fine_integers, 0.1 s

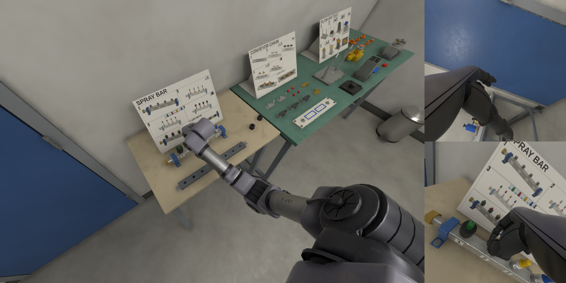R 584 -370 939, 2 2 -100, 96 -27 1, 0, tips 22 41 121, 21 53 123, 5 44 67, -12 41 59, -27 38 54. L 503 378 930, 42 55 -72, -89 9 -45, 96, tips 15 12 123, 26 -105 124, 5 -106 125, -16 -106 122, -40 -102 103. Base. Head -53 56. Camera 203 -56 1655, 34 -44 -83, -80 -60 0
58356,-36963,93867,-24984,-18913,-395,0,2180,4090,12093,2100,5303,12289,500,4386,6712,-1155,4116,5931,-2734,3848,5355,50341,37824,93035,-17281,16379,1014,9600,1503,1198,12309,2592,-10543,12444,500,-10619,12530,-1612,-10633,12168,-3972,-10202,10318,0,0,0,-9226,9787

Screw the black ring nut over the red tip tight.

58022,-37640,93816,-26759,-16451,-132,0,1641,4333,12099,2100,5001,12140,500,4377,7290,-1159,4006,6473,-2694,3739,5860,50277,37594,92940,-17296,16391,1002,9600,1500,1196,12309,2592,-10543,12444,500,-10619,12530,-1611,-10633,12168,-3972,-10202,10318,3,-8,-2,-9233,9789
